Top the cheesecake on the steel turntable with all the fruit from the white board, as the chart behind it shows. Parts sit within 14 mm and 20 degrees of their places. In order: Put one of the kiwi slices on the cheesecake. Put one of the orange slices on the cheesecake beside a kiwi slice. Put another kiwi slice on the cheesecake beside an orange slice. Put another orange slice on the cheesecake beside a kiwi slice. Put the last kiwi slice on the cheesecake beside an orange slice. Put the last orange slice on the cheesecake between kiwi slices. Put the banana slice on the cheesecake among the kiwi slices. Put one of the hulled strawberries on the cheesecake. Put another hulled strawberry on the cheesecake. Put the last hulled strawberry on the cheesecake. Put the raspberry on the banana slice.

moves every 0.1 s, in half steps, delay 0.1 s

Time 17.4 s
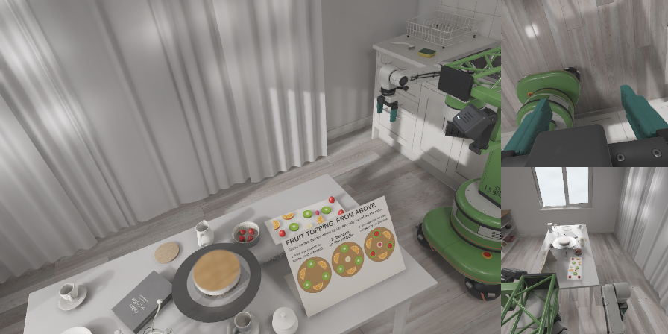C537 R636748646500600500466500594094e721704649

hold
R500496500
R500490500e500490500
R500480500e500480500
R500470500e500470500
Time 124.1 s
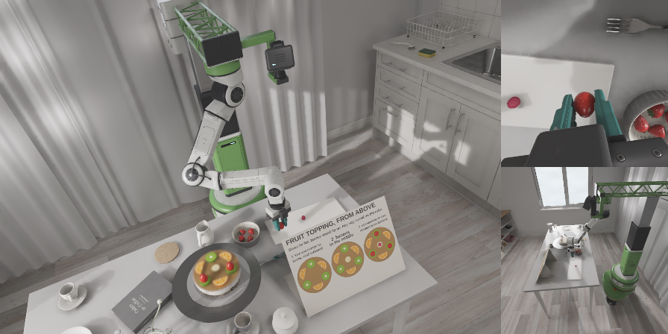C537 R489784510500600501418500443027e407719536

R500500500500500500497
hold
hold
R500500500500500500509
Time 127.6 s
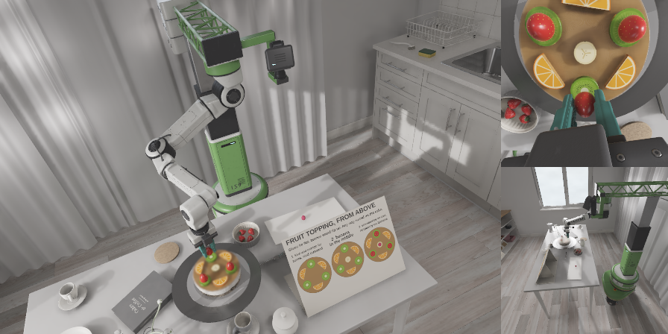C537 R419763465500600501418500443027e379689540

R502524500500500500513
hold
R500504502
R500500500
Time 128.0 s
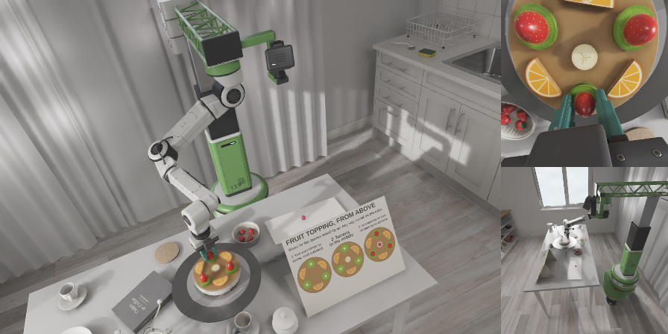C537 R419766466500600501418500443040e380691540

hold
hold
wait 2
R500486502
R500470502
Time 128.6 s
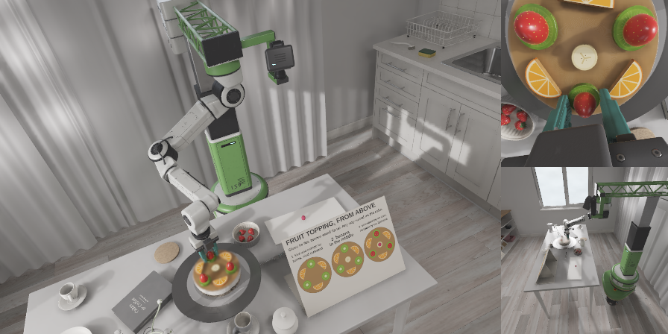C537 R419766465500600501418500443040e380691540

R502454502e488472497
R508450505
R529462518
R556480536500500500489
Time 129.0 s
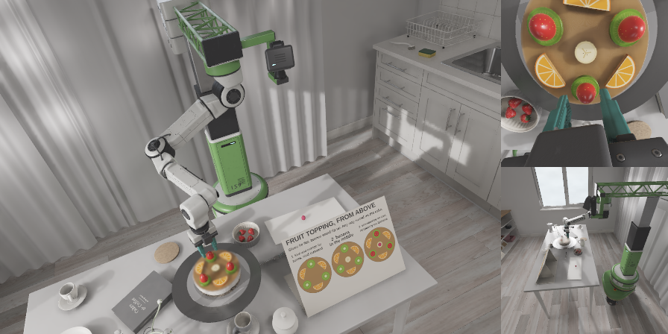C537 R420757466500600500418500443040e378686540

R582498554
R600508565e512524499
R607516570e519530493
R609522572e527538488
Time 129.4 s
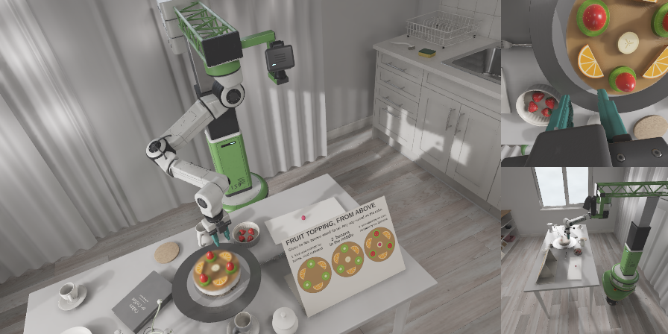C537 R438757478500600500418500443029e380691540

R609526572e533544484
R609526572e539546481
R607528570e548550479
R607530570e556552478
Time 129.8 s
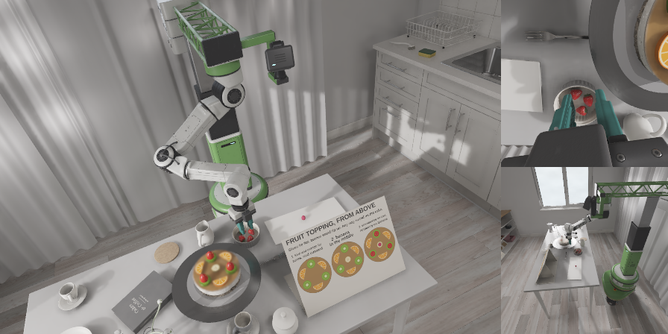C537 R463763496500600500418500443029e388701537

R607534570e562554476
R607536570e570554477
R605536569
R605538569
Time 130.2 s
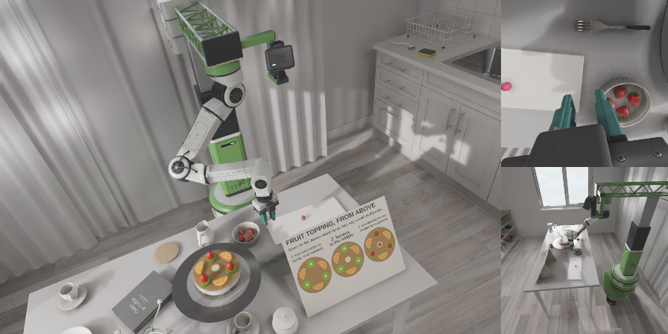C537 R483770509499600500418500443029e403712532

R606544567
R602546565
R590546560
R575542551500500498500
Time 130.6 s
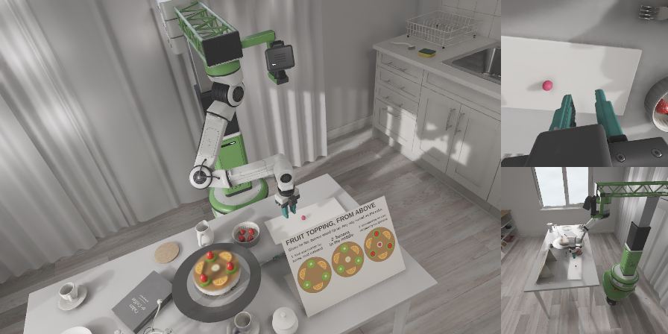C537 R504779523499600500418500443029e421724532

R554534534
R533522520e528512500
R513510509
R504502502
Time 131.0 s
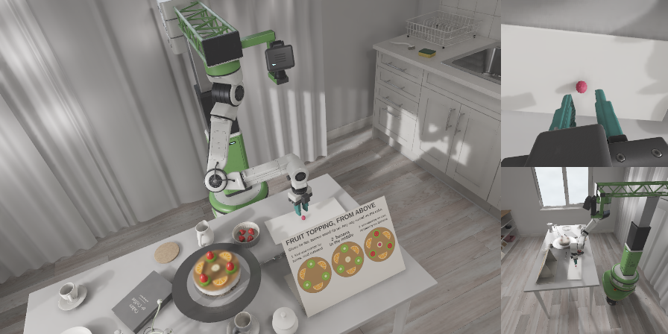C537 R514786530500600500418500443029e429727533

hold
hold
R500510500
R500524500
R498540500
